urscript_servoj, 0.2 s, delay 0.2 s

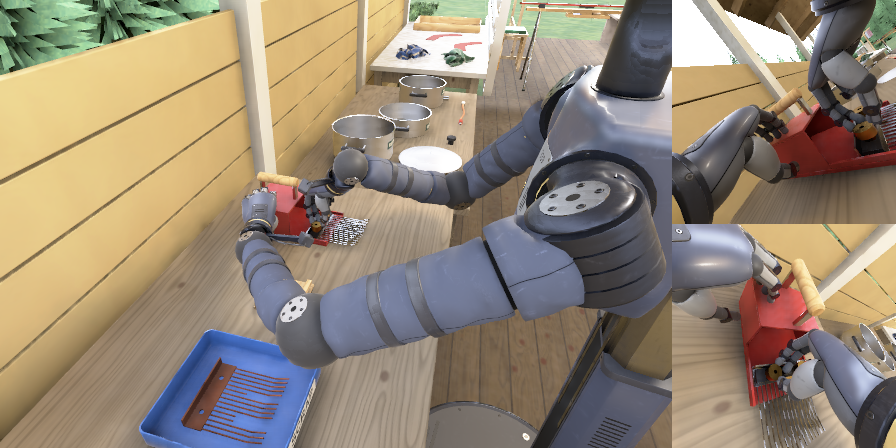R joints 33 14 -41 101 -4 -103 66, 560 -127 41, 3 -1 -100, 86 -51 3, 10, tips 8 33 123, 24 61 125, 6 56 123, -10 42 56, -22 42 51. L joints 58 19 -78 62 -8 19 67, 657 -68 67, 35 -63 -69, -33 61 -72, 48, tips 15 -15 124, 21 -78 125, 4 -78 125, -13 -79 122, -28 -81 110. Torso joints 736. Base. Camera 157 630 628, 35 -74 -57, -91 -42 0
servoj([0.5774, 0.2438, -0.7174, 1.7610, -0.0721, -1.7891, 1.1442]) # right
rq_move(228) # right
set_thumb([0.008, 0.033, 0.123]) # right
set_index([0.024, 0.061, 0.125]) # right
set_middle([0.006, 0.056, 0.123]) # right
set_ring([-0.010, 0.042, 0.056]) # right
set_little([-0.022, 0.042, 0.051]) # right
servoj([1.0036, 0.3403, -1.3685, 1.0900, -0.1383, 0.3302, 1.1683]) # left
rq_move(128) # left
set_thumb([0.015, -0.015, 0.124]) # left
set_index([0.021, -0.078, 0.125]) # left
set_middle([0.004, -0.078, 0.125]) # left
set_ring([-0.013, -0.079, 0.122]) # left
set_little([-0.028, -0.081, 0.110]) # left
set_torso([0.736])
set_base([0.000, 0.000, 0.0000])

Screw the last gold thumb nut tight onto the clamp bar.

servoj([0.5858, 0.2389, -0.7168, 1.7440, -0.0587, -1.7762, 1.1310]) # right
rq_move(189) # right
set_thumb([0.015, 0.025, 0.125]) # right
set_index([0.024, 0.069, 0.126]) # right
set_middle([0.007, 0.068, 0.126]) # right
set_ring([-0.010, 0.041, 0.061]) # right
set_little([-0.021, 0.040, 0.056]) # right
servoj([1.0126, 0.3219, -1.4038, 1.0495, -0.1412, 0.3356, 1.1896]) # left
rq_move(167) # left
set_index([0.021, -0.076, 0.125]) # left
set_middle([0.005, -0.060, 0.121]) # left
set_base([0.000, 0.000, -0.0002])
